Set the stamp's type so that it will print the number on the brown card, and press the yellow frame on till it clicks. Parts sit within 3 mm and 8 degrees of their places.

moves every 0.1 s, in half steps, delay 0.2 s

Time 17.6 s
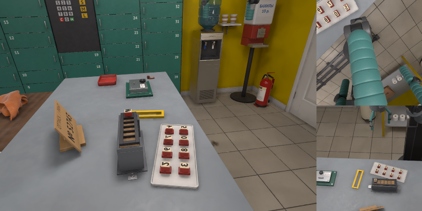C527 R545505387500600499485501599128e582423342

hold
R499506491
R495514477
R493528458503500501500
R489544441
R486564427500498500500
R484582421
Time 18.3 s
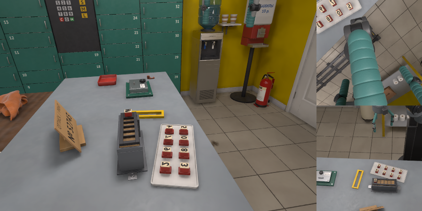C527 R544511378500600500485500599128e583423336

R485598422
R487604428
R488594442
R492582456501498502500
R493564469
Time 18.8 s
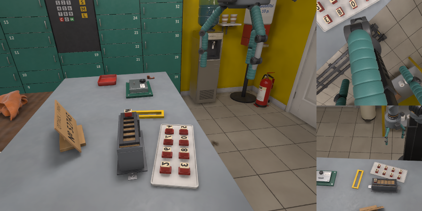C527 R540537359501600500484500599128e574423332

R495546480
R498526489498498501500
hold
R500500500
R500500500
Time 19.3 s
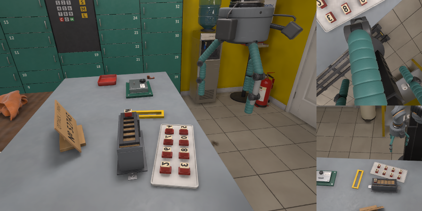C527 R539548354500600500483500599128e567425334

R500500500500500500460
R491504508500502500460
R480512521500506500460
R469520533500510500460
R458526542500512500460
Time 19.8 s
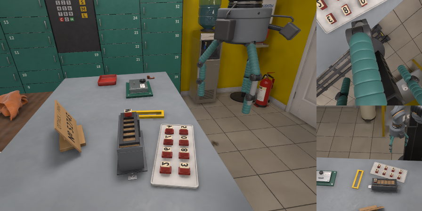C527 R538549356500600500485500599115e564426336

R454530547501512502460
R454534547501512502460
R457536545501512502460
R458538542501512502460
R458542542501512502468
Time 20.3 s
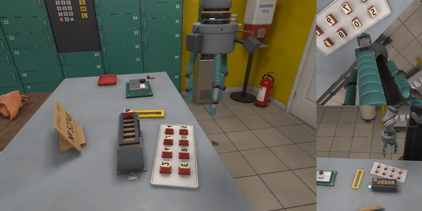C527 R526558368501600499496501600070e551434348

R461546540501512502500
R465552535501512502500
R469556531501512502500
R478554521501510502500
R488546512501506502500
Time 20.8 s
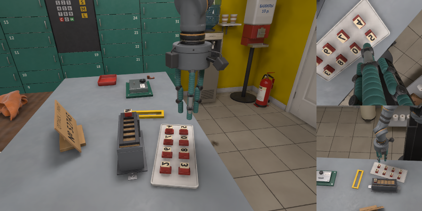C527 R516571378501600499508501600038e541448358

R496530505
hold
R499500498501500502500
hold
hold
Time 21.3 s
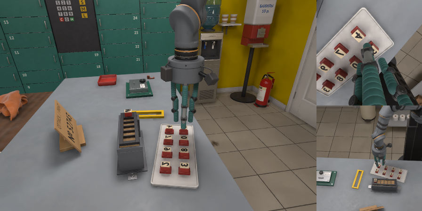C527 R514578379500600500511500599038e537453361

R500508500
R503520501
R501530502
R500534500
R500530500
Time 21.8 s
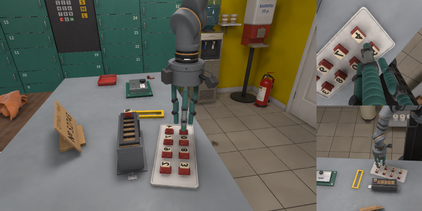C527 R515582379500600500511500599038e536455362

R500520500500502500483
R500510500
hold
R500500500
hold
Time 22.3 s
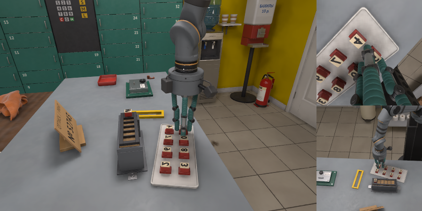C527 R515587379500600500511500599027e534459363

hold
R500478500
R497452499500498500505
R485424495500494500500
R468408489502490499500
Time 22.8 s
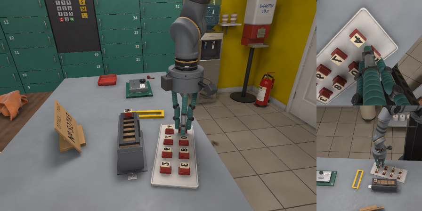C527 R514582379500600500511500599026e536455362

R437406482502486499500
R410414476499482498500
R389436472499480498500
R378458469500480500500
R381484470500482500500
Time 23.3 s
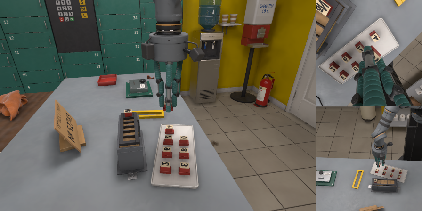C527 R496559375500600500497500600026e535448351

R391504471501484502500
R425522481499490503500
R461532491499494503500
R487522498
R496508500
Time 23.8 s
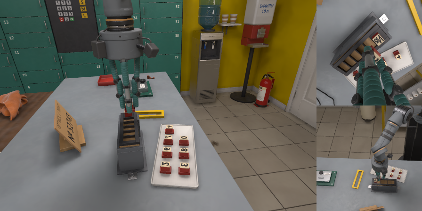C527 R473560369501600500486500599026e523463347

hold
hold
hold
hold
R503502501
R503508501500498500500
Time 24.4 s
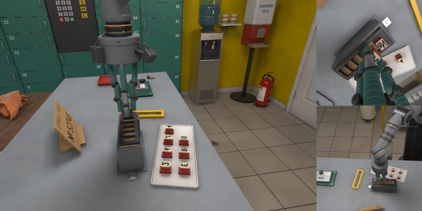C527 R472561369500600500485500599026e522464347

R501510502
R501512502
R501512502
R501512502
R500510500
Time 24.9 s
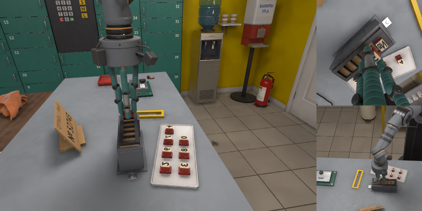C527 R473564369500600500484500599026e522465348

R500510500
R500510500
R500510500
R500512500
R500512500
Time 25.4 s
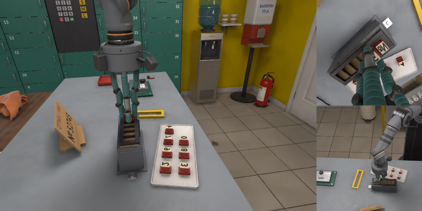C527 R473566369500600500484500599026e521466348

R500508500
R500500500
hold
hold
hold
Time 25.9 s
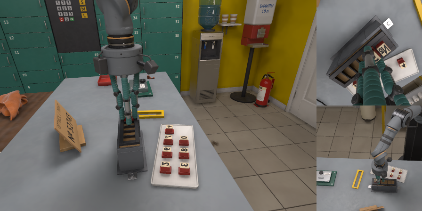C527 R473568369500600500484500599026e521467348

hold
hold
R500500500500500500512
hold
hold
hold
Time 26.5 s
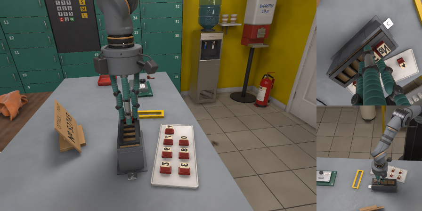C527 R473568369500600500484500599034e521467348

hold
R500486500
R502470499
R506460494500520500500
R512460488500546500500
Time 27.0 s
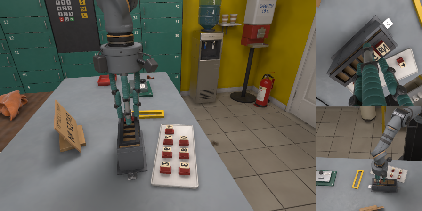C527 R473565369500600500484500599039e522465348

R518466480500568500500
R527478472500582500500
R531488467500592500500
R533496466500594500500
R533502466498600501500
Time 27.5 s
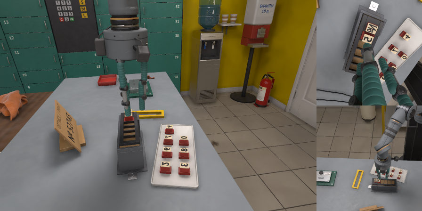C527 R479557363500600500547500588039e526454342

R533506466498604501500
R534510467500606500500
R533512466500608500500
R531516467500608500500
R531518469498608501500
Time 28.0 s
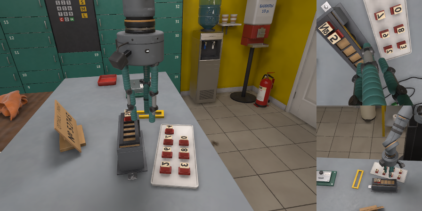C527 R488559354499600501599501511039e530448333

R530524472498606501500
R528528473499604498500
R524532474499602498500
R520534476500598500500
R519538481501594502500
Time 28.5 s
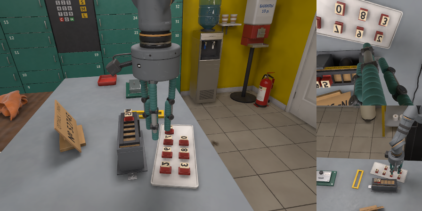C527 R495566346500600500563500423039e531448327

R517542485500588500500
R509540492500572500500
R502538496500554500500
R502524499500530500500
R502508499500512500500
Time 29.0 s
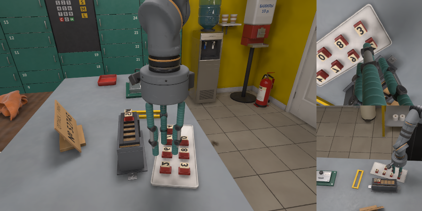C527 R499577343500600501496501400039e529455325

R500500500
hold
hold
R502510499
R504522500498502501500
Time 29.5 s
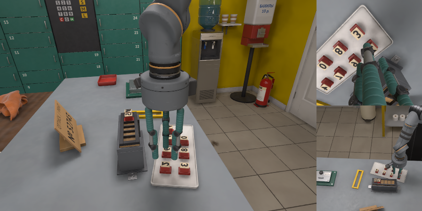C527 R499578343500600501490501400039e528456325

R504532500
R504536502
R503530501
R500518500501502502483
R499508498
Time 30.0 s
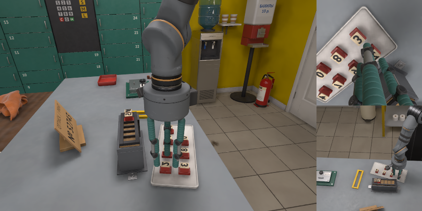C527 R500585343500600500489500401039e526461327

R500502500500498500500
hold
hold
hold
R500484500
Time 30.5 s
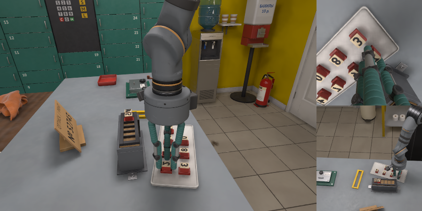C527 R500587343500600500490500401027e526462327

R500468500502498499504
R500458500502492499500
R497458499500480500500
R495458503500454500500
R493460507499428498500
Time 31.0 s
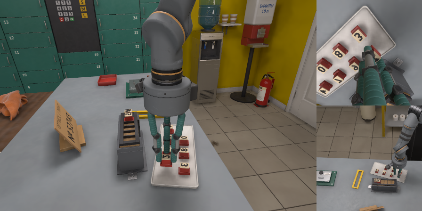C527 R499578343499600501497501400026e528455325

R489460509499414498500
R486462511500408500500
R482462513502402499500
R481464514502398499500
R478468518499396498500
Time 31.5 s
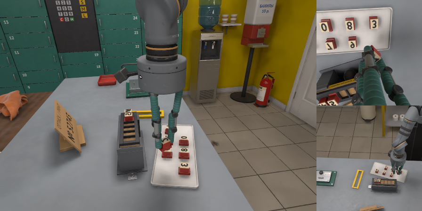C527 R496568345500600501570501428026e530449327

R475470520499392498500
R473472521500392500500
R473476521500392500500
R471480522500392500500
R468482524500392500500
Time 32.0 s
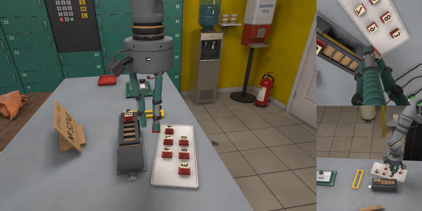C527 R490559351500600500598500520026e530447331

R466486525500396500500
R466490525502398499500
R467496527502402499500
R467500527500406500500
R466506525500414500500
